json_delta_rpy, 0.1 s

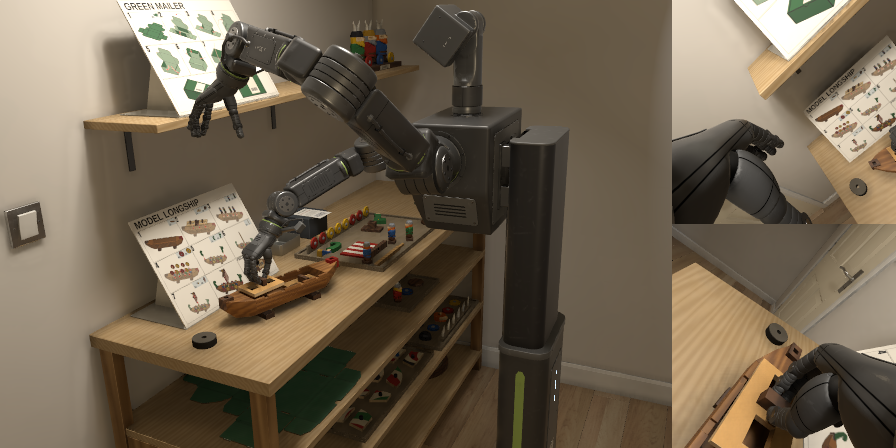R 558 106 937, 0 0 -100, 32 95 0, 7, tips 13 29 104, 19 48 105, 5 49 105, -8 34 48, -18 34 44. L 474 315 1353, 0 0 -100, -100 0 0, 81, tips 13 10 103, 18 -89 104, 3 -90 105, -11 -90 102, -24 -88 86. Base. Camera -376 1375 1574, 46 -83 -30, -88 -47 -4

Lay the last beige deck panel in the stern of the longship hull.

{"right": {"position": {"x": -0.4, "y": -0.2, "z": -0.1}, "grip": 0.00}}
